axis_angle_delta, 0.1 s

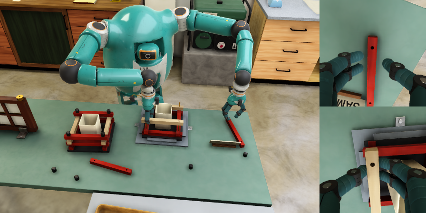R 409 -141 120, -2 0 -100, -84 54 2, 12, tips 0 -15 145, 12 15 146, -12 15 146. L 515 279 61, -1 0 -100, 30 96 0, 30, tips 0 24 146, 12 -22 146, -12 -23 147. Base. Camera 1203 -495 945, -67 35 -65, 45 89 1

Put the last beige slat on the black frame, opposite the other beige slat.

right position: 0.0 0.0 -0.4; gripper: 0.0; thumb: 0.0 2.1 -1.0; index: 0.0 -1.6 -0.7; middle: 0.0 -1.5 -0.6
left position: 0.0 0.0 0.0; gripper: 2.9; thumb: 0.0 0.0 0.0; index: 0.0 0.0 0.0; middle: 0.0 0.0 0.0
base: 0.0 0.0 0.0
